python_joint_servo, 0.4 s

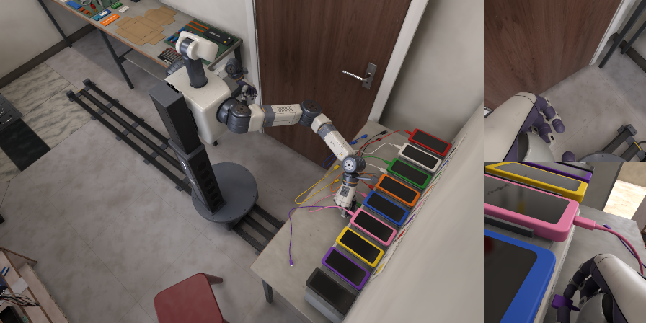R joints 71 21 97 86 -105 -57 87, 176 -772 825, -1 -41 -91, -100 -5 3, 3, tips 18 34 106, 18 61 109, 6 45 63, -10 43 56, -22 42 51. L joints 15 27 -27 126 52 -96 54, 365 64 789, -51 -44 -74, -86 21 46, 14, tips 17 -26 106, 17 -67 108, 7 -43 74, -10 -40 66, -21 -39 60. Torso joints 611. Base. Camera -436 -925 2104, 31 45 -84, 72 -68 -10
right.servo_j([1.231, 0.365, 1.694, 1.500, -1.839, -1.000, 1.525])
right.gripper.move(0.003)
right.move_thumb(0.018, 0.034, 0.106)
right.move_index(0.018, 0.061, 0.109)
right.move_middle(0.006, 0.045, 0.063)
right.move_ring(-0.010, 0.043, 0.056)
right.move_little(-0.022, 0.042, 0.051)
left.servo_j([0.257, 0.471, -0.471, 2.202, 0.905, -1.682, 0.948])
left.gripper.move(0.014)
left.move_thumb(0.017, -0.026, 0.106)
left.move_index(0.017, -0.067, 0.108)
left.move_middle(0.007, -0.043, 0.074)
left.move_ring(-0.010, -0.040, 0.066)
left.move_little(-0.021, -0.039, 0.060)
torso.move(0.611)
base.move(0.000, 0.000, 0.000)

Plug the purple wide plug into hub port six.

right.servo_j([1.220, 0.391, 1.694, 1.457, -1.842, -1.006, 1.543])
right.gripper.move(0.001)
right.move_thumb(0.023, 0.064, 0.083)
right.move_index(0.025, 0.030, 0.084)
right.move_ring(-0.011, 0.043, 0.057)
left.servo_j([0.261, 0.468, -0.476, 2.202, 0.901, -1.685, 0.951])
left.gripper.move(0.015)
left.move_thumb(0.017, -0.026, 0.107)
left.move_middle(0.007, -0.043, 0.075)
left.move_little(-0.021, -0.039, 0.059)
